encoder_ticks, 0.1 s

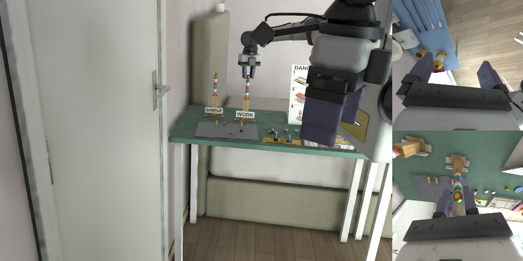R joints 60 113 -80 71 107 -77 -138, 156 -828 227, 0 0 -100, -100 -9 0, 26. L joints 10 116 11 118 -59 93 -10, 342 432 451, 6 0 -100, -63 -77 -4, 94. Torso joints 541. Camera 544 833 598, -8 -93 -36, -100 8 2
2727,3334,1141,2860,3267,1169,479,26,2165,3369,2176,3387,1382,3110,1939,94,541

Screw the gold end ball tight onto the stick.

2737,3334,1138,2858,3263,1165,362,0,2165,3369,2176,3387,1382,3110,1939,94,541
